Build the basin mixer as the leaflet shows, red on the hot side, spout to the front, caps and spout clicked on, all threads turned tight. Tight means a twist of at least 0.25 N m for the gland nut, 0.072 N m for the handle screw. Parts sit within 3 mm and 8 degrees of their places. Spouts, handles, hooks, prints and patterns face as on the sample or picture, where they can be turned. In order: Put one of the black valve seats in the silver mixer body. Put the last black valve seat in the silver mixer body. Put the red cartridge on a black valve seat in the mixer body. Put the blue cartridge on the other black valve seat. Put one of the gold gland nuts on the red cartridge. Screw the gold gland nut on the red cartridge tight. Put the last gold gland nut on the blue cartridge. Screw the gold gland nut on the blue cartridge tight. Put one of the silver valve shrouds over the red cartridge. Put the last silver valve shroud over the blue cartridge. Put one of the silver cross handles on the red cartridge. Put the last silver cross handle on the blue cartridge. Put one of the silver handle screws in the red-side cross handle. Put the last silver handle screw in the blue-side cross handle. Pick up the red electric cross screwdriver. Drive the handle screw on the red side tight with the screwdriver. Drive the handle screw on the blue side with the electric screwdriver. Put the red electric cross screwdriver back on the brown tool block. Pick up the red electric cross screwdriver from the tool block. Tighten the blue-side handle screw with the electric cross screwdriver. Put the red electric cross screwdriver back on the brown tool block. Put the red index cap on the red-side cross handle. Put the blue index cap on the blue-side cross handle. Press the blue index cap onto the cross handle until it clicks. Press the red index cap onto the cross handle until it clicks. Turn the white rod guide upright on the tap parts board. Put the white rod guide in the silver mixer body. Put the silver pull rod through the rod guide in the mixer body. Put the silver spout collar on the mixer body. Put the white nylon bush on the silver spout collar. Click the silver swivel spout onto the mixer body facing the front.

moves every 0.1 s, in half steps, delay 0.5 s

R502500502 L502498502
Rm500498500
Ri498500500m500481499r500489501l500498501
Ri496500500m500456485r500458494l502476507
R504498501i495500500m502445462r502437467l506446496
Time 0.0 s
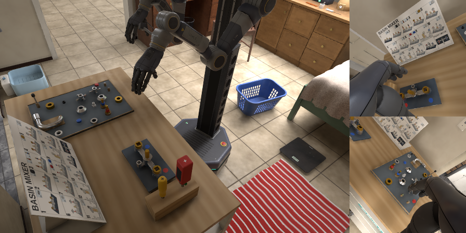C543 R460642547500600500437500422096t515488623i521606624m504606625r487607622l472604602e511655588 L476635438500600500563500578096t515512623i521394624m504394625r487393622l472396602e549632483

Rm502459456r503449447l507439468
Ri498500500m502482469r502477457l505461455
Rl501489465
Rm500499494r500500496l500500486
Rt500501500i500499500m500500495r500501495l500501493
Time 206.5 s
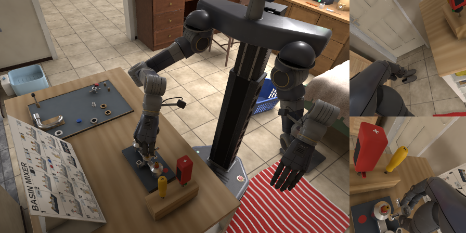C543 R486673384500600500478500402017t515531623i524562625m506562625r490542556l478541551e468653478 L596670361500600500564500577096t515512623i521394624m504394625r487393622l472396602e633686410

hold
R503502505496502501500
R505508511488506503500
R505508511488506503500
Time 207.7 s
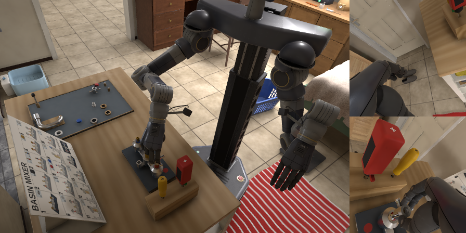C543 R489679382498600494478494403016t515530624i524562625m506562624r490543556l478541551e470658480 L596670362500600500564500577096t515512623i521394624m504394625r487393622l472396602e633686410

hold
hold
R501508504
R501516504
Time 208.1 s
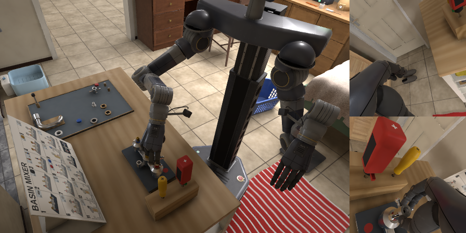C543 R489680382498600494478494403016t515530624i524562625m506562624r490543556l478541551e471659480 L596670362500600500564500577096t515512623i521394624m504394625r487393622l472396602e633686410

R500522502500496500500
R500524502500494500500
R501522504
R501518504
hold
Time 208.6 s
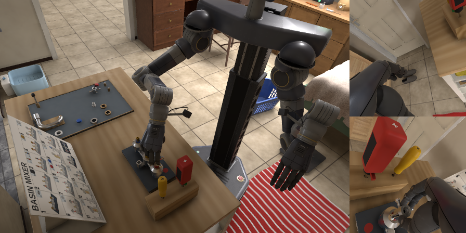C543 R489682382498600494478493403016t515530624i524562625m506562624r490543556l478541551e471660481 L596670362500600500564500577096t515512623i521394624m504394625r487393622l472396602e633686410

hold
R500504502
R500500502t502513496i499492497m500496498
R500498502t501505499i500497499m500498499
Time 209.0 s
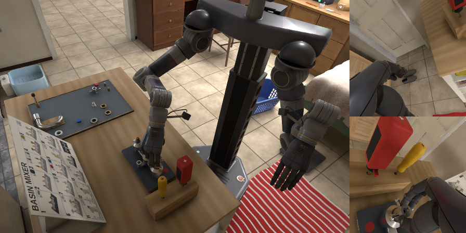C543 R489685382498600493480493402016t515530624i524562625m506562624r490543556l478541551e472661482 L596670362500600500564500577096t515512623i521394624m504394625r487393622l472396602e633686410

Rt500499500i500501500m500501500
Rt500498500i500502500m500502500
Rt500497500i499503500m500503500
Rt500496500i500504500m500504500
hold
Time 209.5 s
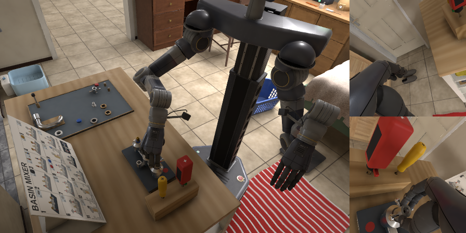C543 R489685382499600494480493402017t515530624i524562625m506562624r490543556l478541551e472662482 L596670361500600500564500577096t515512623i521394624m504394625r487393622l472396602e633686410

Ri500504500m500503500r500500503l501498502
Rr500499504l500498505
Rm500502501r500498507l500499504
Rt500499501i500501500l500500503
Rr499500503
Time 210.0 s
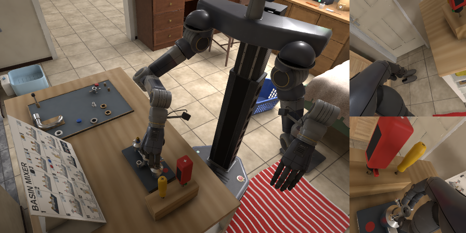C543 R489685382499600494480494402025t515526624i524566625m506566624r490543556l478541551e472661482 L596670362500600500564500577096t515512623i521394624m504394625r487393622l472396602e633686410

Rr500500502l500500502
Rr500500502
Rl500500502
R501500504r500499501
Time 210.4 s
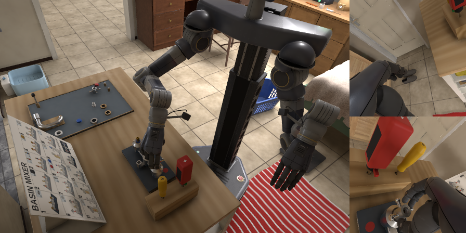C543 R489685382499600494480494402029t515525624i524569625m506569625r490542561l478539555e472661482 L596670362500600500564500577096t515512623i521394624m504394625r487393622l472396602e633686410

Rr500499501l501500502
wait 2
R499480504
R494462512e485478499
R480458529
R463466553t500498500i500502500m500502500
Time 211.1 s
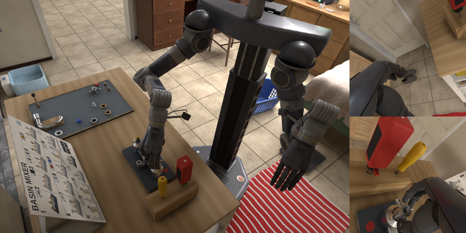C543 R489685382498600494480494402031t515524625i524570625m506570625r490540566l479539559e472662482 L596670362500600500564500577096t515512623i521394624m504394625r487393622l472396602e633686410

R449482573502500500500
R439498585
R434506591e502518590
R435508593502502500500e508514590
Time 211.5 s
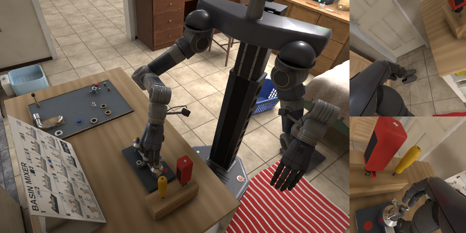C543 R487679385498600494480493402031t515524625i524570625m506570625r490540566l479539559e469659483 L596670361500600500564500577096t515512623i521394624m504394625r487393622l472396602e633686410

R436508590e515514585
R436506590e522514579
R436506590502500500500e523510575
R436506590
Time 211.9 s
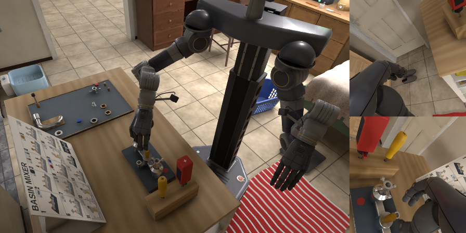C543 R475677402498600494480494402035t515522625i524571625m506571625r490540566l479539559e469662500 L596670362500600500564500577096t515512623i521394624m504394625r487393622l472396602e633686410

R434506591502502500500
R434506591
R436508590502500500500
R436508590504500499500e518492545
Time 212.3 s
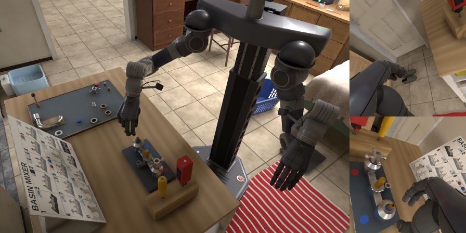C543 R460679422499600495479495402035t515522625i524572625m506571625r490540566l479539559e473665518 L596670362500600500564500577096t515512623i521394624m504394625r487393622l472396602e633686410

R436506590e514488542
R436504590502502500500e512488536
R436506590e510488528
R436506590e506486525
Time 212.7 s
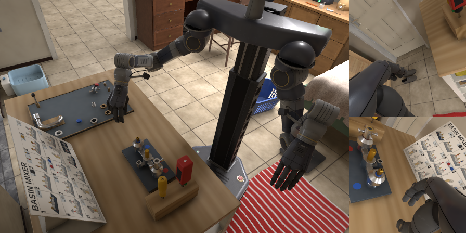C543 R446681442499600496479496402035t515522625i524572625m506571625r490540566l479539559e480667531 L596670362500600500564500577096t515512623i521394624m504394625r487393622l472396602e633686410

R436506590e501482522
R436506590502502500500
R436506588
R436506588
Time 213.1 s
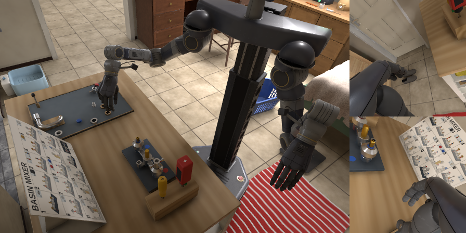C543 R432682461500600497478497403035t515522625i524572625m506571625r490540566l479539559e483665539 L596670362500600500564500577096t515512623i521394624m504394625r487393622l472396602e633686410

R436506590502500502500e480466511
R436506590e477460509
R438508590502502500500e474460502
R440510587502502500500e468458493
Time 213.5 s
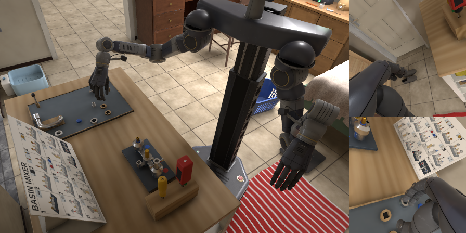C543 R419684479500600497477497403035t515522625i524572625m506571625r490540566l479539559e484662542 L596670362500600500564500577096t515512623i521394624m504394625r487393622l472396602e633686410

R444518580e464458486
R452524568e465462479
R467534546e475476479
R485536526
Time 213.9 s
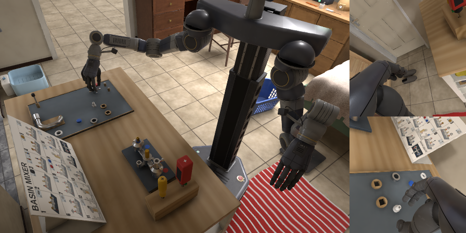C543 R403686501500600498477498403035t515522625i524572625m506571625r490540566l479539559e478653544 L596670362500600500564500577096t515512623i521394624m504394625r487393622l472396602e633686410

R496524511
hold
hold
hold
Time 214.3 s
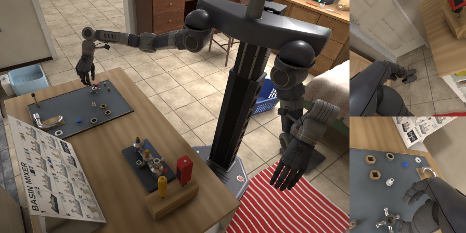C543 R393690514501600498476499403035t515522625i524572625m506571625r490540566l479539559e472646541 L596670362500600500564500577096t515512623i521394624m504394625r487393622l472396602e633686410

hold
hold
hold
R503496497
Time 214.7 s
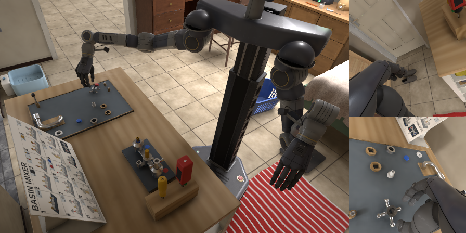C543 R392695516500600499476499403035t515522625i524572625m506571625r490540566l479539559e470645539 L596670362500600500564500577096t515512623i521394624m504394625r487393622l472396602e633686410

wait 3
R514508499
R522520497502500502500
R520530498
R514534499
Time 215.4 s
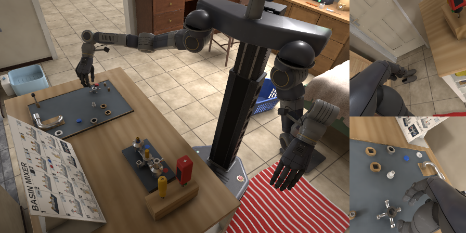C543 R392694516500600499476499403035t515522625i524572625m506571625r490540566l479539559e470645539 L596670362500600500564500577096t515512623i521394624m504394625r487393622l472396602e633686410

R508530498
R504520501
R502510502
hold
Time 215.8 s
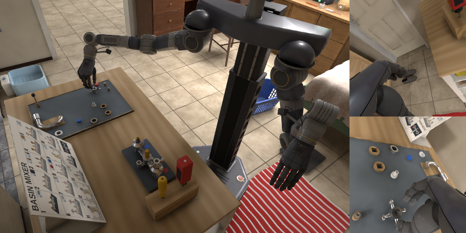C543 R395699516500600500476500403035t515522625i524572625m506571625r490540566l479539559e474650541 L596670362500600500564500577096t515512623i521394624m504394625r487393622l472396602e633686410

hold
R502496500t500506500i500496500m500496500
Rt500507500m500495500
Ri500496500m500495500
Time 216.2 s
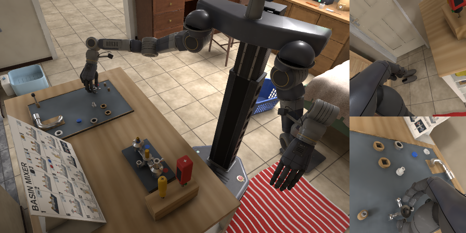C543 R396704516500600500476500403035t515522625i524572625m506571625r490540566l479539559e475652540 L596670362500600500564500577096t515512623i521394624m504394625r487393622l472396602e633686410

Rt500506500i500495500m500495500
Rt500505500m500495500
Rt500500499i500495500m500500499
Rt501507498i500498499m500497498
Rt501515495i499495498m500494497r500500498l500500498
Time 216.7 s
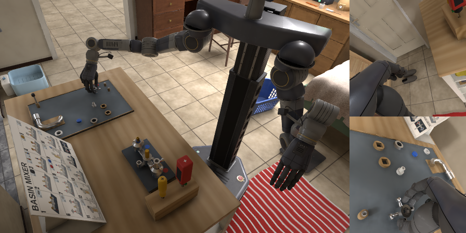C543 R396704515500600500476500403026t515527625i524568625m506568625r490540566l479539559e474652540 L596670362500600500564500577096t515512623i521394624m504394625r487393622l472396602e633686410

Rt502523493i498492497m500490496r500500497
Rt502522493i499490497m499489496l501500497
Ri499489497r500500497
Rr500500497l501500498
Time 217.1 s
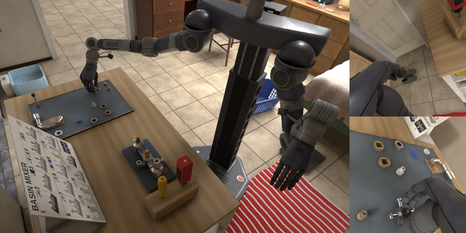C543 R396703515500600500476500403023t515527625i524565626m506566626r490540566l479539559e474652540 L596670362500600500564500577096t515512623i521394624m504394625r487393622l472396602e633686410

Rr500500497l500500498
Rm500491497r500500497l500500498
hold
R502500500r500501497l500501498
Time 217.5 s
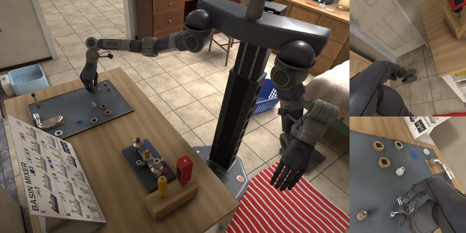C543 R396703515500600500476500403017t515532624i523565625m506564625r490540564l479540557e474652540 L596670362500600500564500577096t515512623i521394624m504394625r487393622l472396602e633686410

R504488499
R505470497
R513454485r499501499l500501498
R526448470
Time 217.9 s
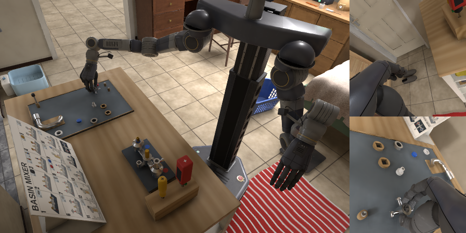C543 R396703515499600500476500403017t515532624i524565625m506564624r490540560l479540554e474652540 L596670362500600500564500577096t515512623i521394624m504394625r487393622l472396602e633686410

R542456448e522516518
R554466430500498500500r500501499e528524514
R560474419e526528506
R561476415e520528500
